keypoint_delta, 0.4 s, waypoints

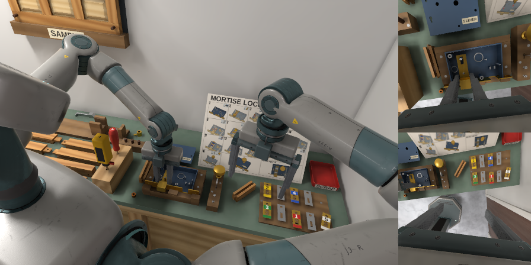R 179 537 456, 0 100 0, 88 0 -47, 128. L -91 753 627, -1 100 0, 97 1 -23, 32. Base. Camera 805, 3 64 77, 100 -5 0

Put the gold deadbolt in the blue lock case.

R500500500 L500500500496499501505499499 B500500500
